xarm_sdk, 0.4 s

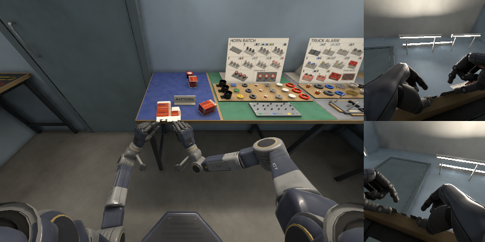R 535 43 4, 83 56 0, 0 0 100, 6, tips 15 32 125, 15 62 125, 6 44 74, -10 41 66, -21 39 60. L 532 130 2, 75 -67 0, 0 0 -100, 7, tips 15 -31 124, 15 -62 126, 7 -44 74, -10 -40 66, -21 -39 59. Base. Head 0 46. Camera 113 0 467, 70 0 -72, 0 -100 0
right.set_servo_cartesian([535.0, 43.1, 3.6, 90.1, -0.1, 124.2])
right.set_gripper_position(53)
right.move_thumb(15.3, 31.6, 124.5)
right.move_index(15.3, 61.7, 125.3)
right.move_middle(6.4, 43.6, 74.1)
right.move_ring(-9.8, 40.5, 66.3)
right.move_little(-21.2, 39.2, 59.8)
left.set_servo_cartesian([532.2, 129.6, 1.7, -90.1, 0.2, -131.8])
left.set_gripper_position(59)
left.move_thumb(15.2, -31.2, 124.2)
left.move_index(15.4, -62.1, 125.6)
left.move_middle(6.5, -43.7, 74.0)
left.move_ring(-9.7, -40.3, 65.7)
left.move_little(-21.3, -39.3, 59.3)
base.move(0.0, 0.0, 0.0)
head.move(0.1, 45.7)

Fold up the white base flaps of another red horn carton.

right.set_servo_cartesian([555.1, 44.1, 2.6, 90.2, -0.1, 124.2])
right.move_thumb(15.4, 31.6, 124.6)
right.move_index(15.8, 61.9, 125.7)
right.move_middle(6.4, 43.2, 73.8)
right.move_ring(-9.8, 40.7, 65.6)
right.move_little(-21.3, 39.2, 60.0)
left.set_servo_cartesian([555.2, 131.2, 1.8, -90.1, 0.1, -131.8])
left.set_gripper_position(62)
left.move_thumb(14.5, -30.8, 124.8)
left.move_index(15.2, -62.6, 125.7)
left.move_middle(6.5, -43.6, 74.0)
left.move_little(-21.1, -39.3, 59.5)
head.move(0.2, 45.7)
